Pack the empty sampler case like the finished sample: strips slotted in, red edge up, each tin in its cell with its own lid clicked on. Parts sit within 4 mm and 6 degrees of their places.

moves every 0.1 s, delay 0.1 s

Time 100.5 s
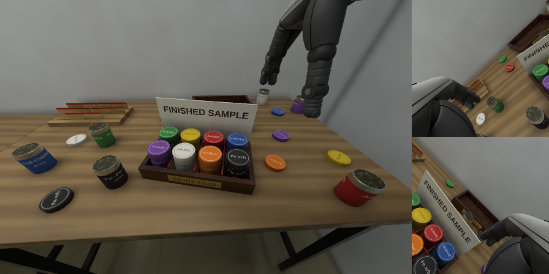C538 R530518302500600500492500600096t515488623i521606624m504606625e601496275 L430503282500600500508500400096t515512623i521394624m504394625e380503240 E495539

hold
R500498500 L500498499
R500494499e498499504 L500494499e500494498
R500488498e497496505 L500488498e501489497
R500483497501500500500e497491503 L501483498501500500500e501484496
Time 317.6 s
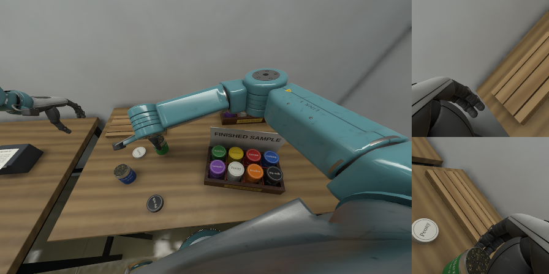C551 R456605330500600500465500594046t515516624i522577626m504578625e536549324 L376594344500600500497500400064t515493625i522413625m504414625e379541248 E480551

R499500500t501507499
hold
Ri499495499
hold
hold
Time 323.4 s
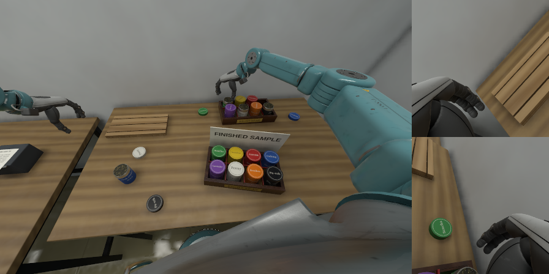C551 R523602400499600500423499564067t515506625i521588625m504588625e580549325 L376593344500600500497500400064t515493625i522413625m504414625e379541248 E480551

R454513496
R454514496
R459518496
R465520496
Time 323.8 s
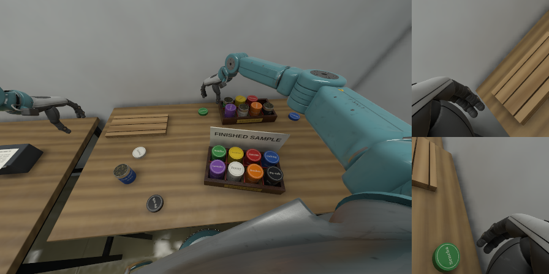C551 R505607398499600499423500564068t515505625i521589625m504589625e568550327 L376593343500600500497500400064t515493625i522413625m504414625e379541248 E480551

R478521498
R490518499
R498511500
R500504500
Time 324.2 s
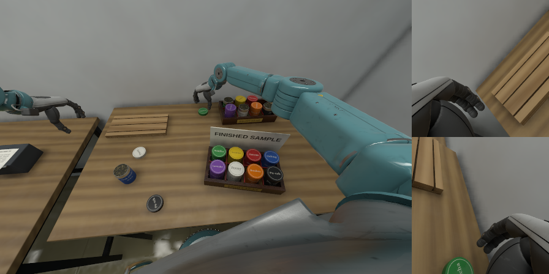C551 R497615397500600499423500564068t515505625i521589625m504589625e559554327 L376593343500600500497500400064t515493625i522413625m504414625e379541248 E480551

hold
hold
R500503500
R500507500
R499508500
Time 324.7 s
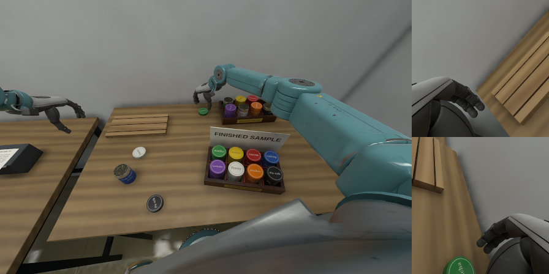C551 R497616397499600500423500564068t515505625i521589625m504589625e558555327 L376593343500600500497500400064t515493625i522413625m504414625e379541248 E480551

R499508500501500499500
R500508500
R500508500
R500508500
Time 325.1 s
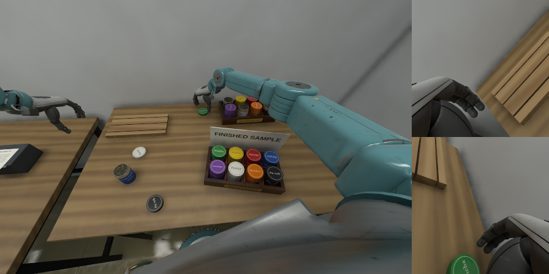C551 R497620397500600500423500564068t515505625i521589625m504589625e557557326 L376593343500600500497500400064t515493625i522413625m504414625e379541248 E480551

R500508500
R500508500
R500507500t500502500i500498500m500497500
R500508500t500508500i500492500m500492500
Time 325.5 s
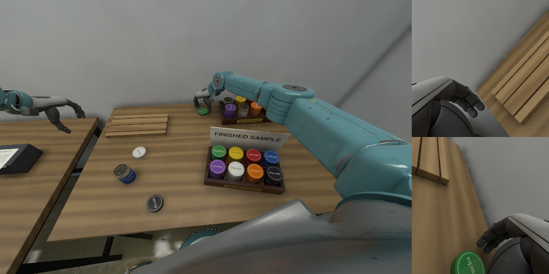C551 R497623397500600500423500564068t515505625i521589625m504589625e555559326 L376593343500600500497500400064t515493625i522413625m504414625e379541248 E480551

R500508500t500507500i500493500
R500505500i500498500m500499500
Rt500500499i500499500m500498500
Rt500503500i500495500m500495500
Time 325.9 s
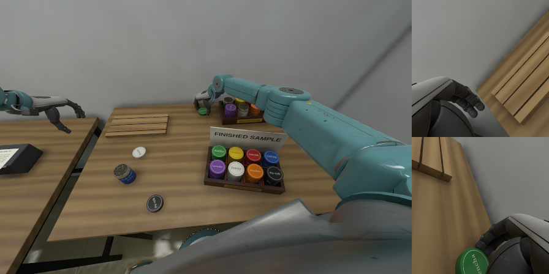C551 R497625397500600500423500564055t515512625i521582625m504582625e554560325 L376593343500600500497500400064t515493625i522413625m504414625e379541248 E480551

Rt500504500i500495500m500495500
Rt500505500i500496500
R500499500t500506500
R500494500t501512499i500494499m500497499e502493502
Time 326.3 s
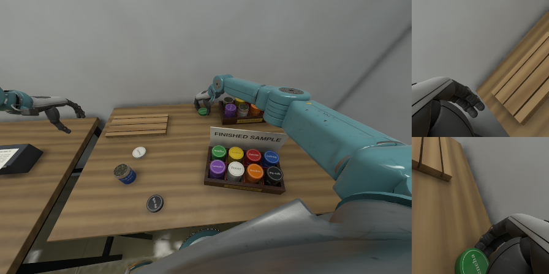C551 R497625397500600500423500564050t515513624i521579626m504579625e554560325 L376593343500600500497500400064t515493625i522413625m504414625e379541248 E480551

R500489500t501517498i500490499m500495499e505490503
R500486500
R500486500t501517497i499489498m500492498
R500486500t501515498m500493499
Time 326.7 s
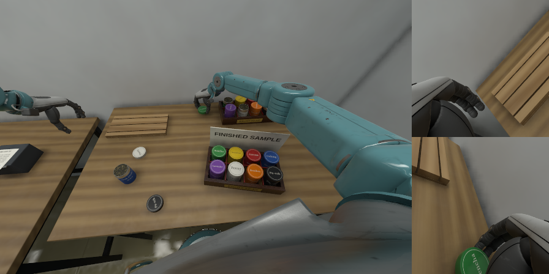C551 R497622397500600501423500564048t515515624i521578626m504579625e556557326 L376593344500600500497500400064t515493625i522413625m504414625e379541248 E480551

R500487500t501514498i499490499
R501492500t501513498i500492499m501495499
Rt500512498i500493499
Rt500511498m501496499
